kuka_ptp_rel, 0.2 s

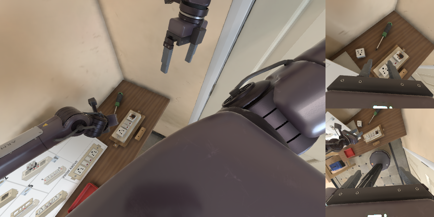R joints 19 131 -5 129 -62 53 132, 331 -320 472, -1 27 -96, 4 -96 -27, 110. L joints 75 16 -105 93 -46 -38 -53, 505 -63 162, 47 -24 -85, -46 -89 0, 44. Torso joints 927. Base. Head -43 58. Camera 105 -49 773, 38 -35 -85, -68 -74 0

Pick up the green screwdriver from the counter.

R: PTP_REL {A1 0.26, A2 0.00, A3 -0.18, A4 0.09, A5 -0.07, A6 0.02, A7 -0.09}
L: PTP_REL {A1 0.00, A2 -0.02, A3 0.02, A4 0.10, A5 -0.08, A6 -0.10, A7 0.09}
SET_base({forward 9.1, left 19.5, turn_left -6.64})
